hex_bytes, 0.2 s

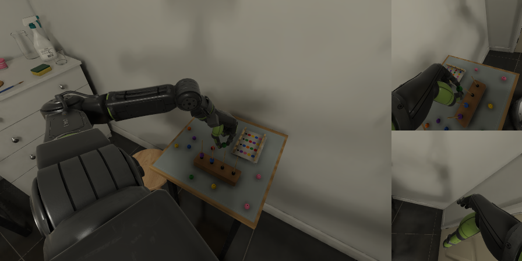R 512 241 -13, 0 100 0, 78 0 62, 96, tips 15 -12 123, 21 106 124, 4 106 125, -13 107 122, -28 104 102. L 94 471 401, 6 99 -15, -91 0 -41, 6, tips 15 -31 124, 16 -59 126, 6 -44 70, -10 -41 62, -21 -40 57. Base. Head 51 46. Camera 636, 0 72 70, 100 0 0

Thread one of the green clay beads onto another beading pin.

80080080080080080000080080080080080080080080080080080080080080080081C7F9814800800800FFF8007F17FF8008008007FD8017F07F47FD7EE7FD8017EF800800800800800
